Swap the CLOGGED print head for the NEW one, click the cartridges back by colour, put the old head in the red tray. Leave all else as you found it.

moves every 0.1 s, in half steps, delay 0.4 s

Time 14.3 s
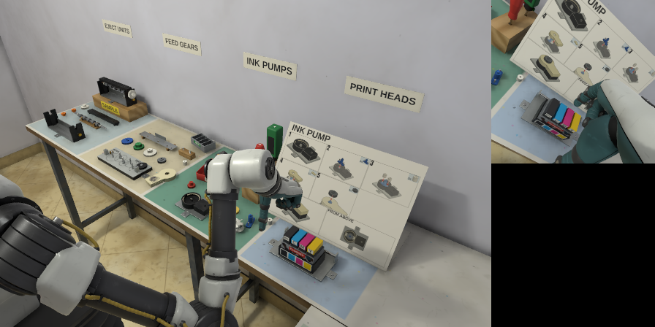C533 R514652423500600500563500578053t515498625i515590626m506543574r490540566l479539560e474662356

R530562539t500503500i500496500m500501500r500500499l500500499
R516552521t501522497i501485498m500500498r500500498l500500498
R506536508t500495499i500512500m500500501r500500501l500500501
R499518503
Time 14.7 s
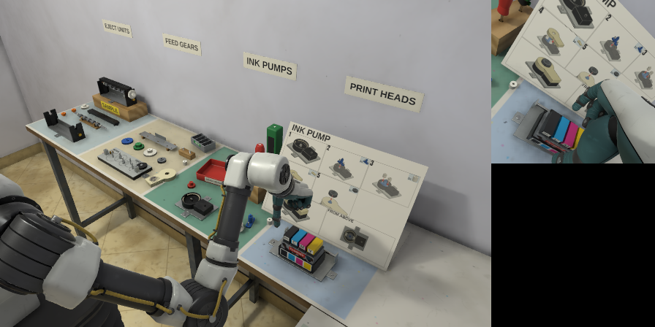C533 R522663434499600500564501577040t515507625i515580625m506543574r490540566l479539559e468666370

Ri499513501
hold
hold
hold
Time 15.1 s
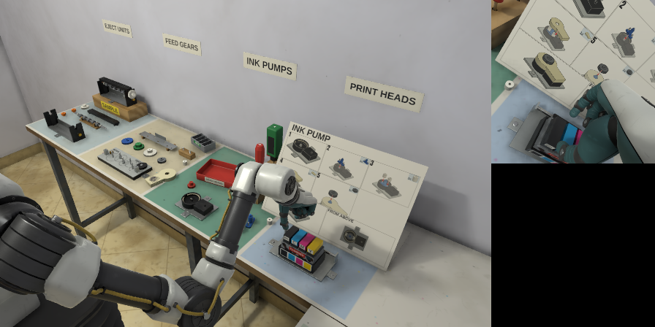C533 R525672437499600500564500577035t515513624i516581625m506544574r490540566l478539559e465668371

R499510498
R498526496
R498542496
R498546496
R497538499499498498500
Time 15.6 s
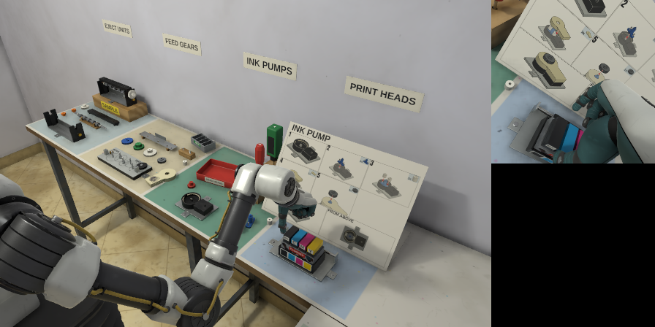C533 R525672438500600500564500577042t515508624i515586626m506544574r490540566l478539559e465668371

R497526499
hold
R496502500
hold
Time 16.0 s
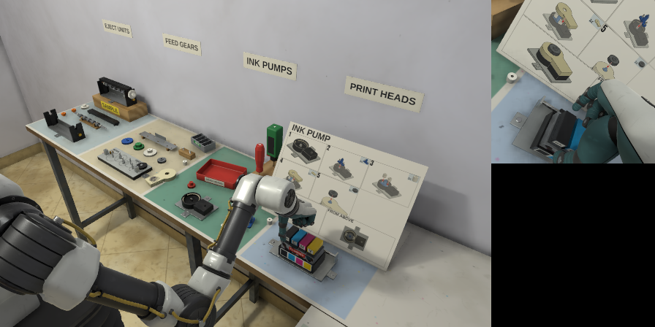C533 R525681437500600500563500577042t515507624i515586626m506544574r490540566l478539559e462671368

hold
hold
Rt500514501i500489500
hold
Rt500513500i500489500
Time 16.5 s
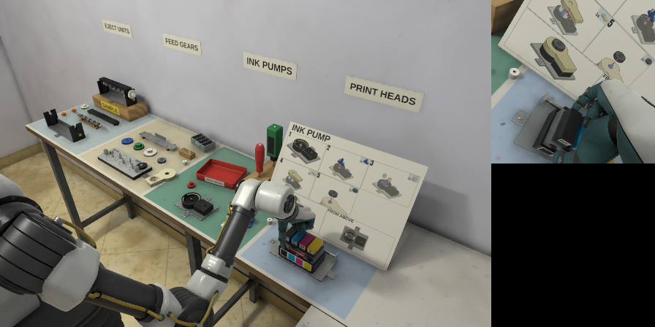C533 R525683437500600500563500578042t515507624i515586626m506544574r490540566l478539559e461672367

Rt500509500i500500499
R497496499t501512497i502483497m500500499r500500499l501500499
Rt502528491i504467490m500500497r500500497l501500497
Rt505540483i507454482
Ri506456483m500500497r500500497
